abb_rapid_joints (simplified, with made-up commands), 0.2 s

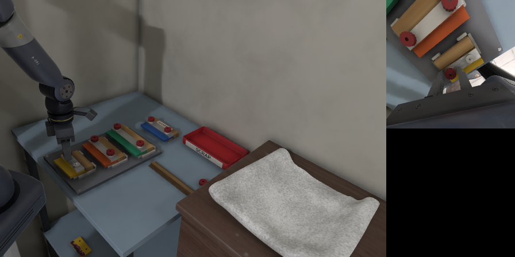R joints 21 22 128 1 30 32, 295 -89 56, 0 1 -100, -80 -60 0, 33. Torso joints 531. Camera -380 -543 652, 84 9 -53, 17 -98 10
MoveAbsJ [21.2,22.0,127.9,0.7,30.1,31.7], v10, fine, tool0;
g_MoveTo 32.9;
Set_torso [531.0];

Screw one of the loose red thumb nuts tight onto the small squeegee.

MoveAbsJ [21.1,22.1,127.8,0.5,30.2,5.9], v10, fine, tool0;
